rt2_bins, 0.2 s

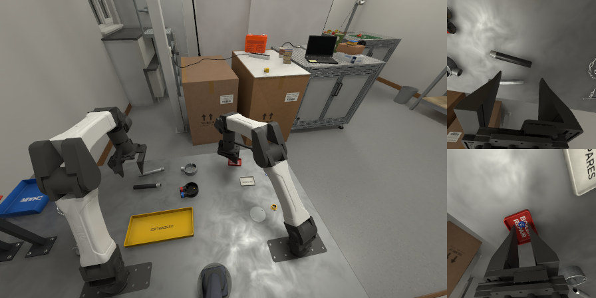R 481 -175 21, 0 -1 -100, -90 43 0, 23. L 398 295 113, -5 -2 -100, -1 100 -1, 75. Camera -78 -13 650, 72 -12 -69, -16 -99 0

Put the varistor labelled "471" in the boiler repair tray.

0 129 128 148 128 127 128 175 128 128 128 128 128 128 0
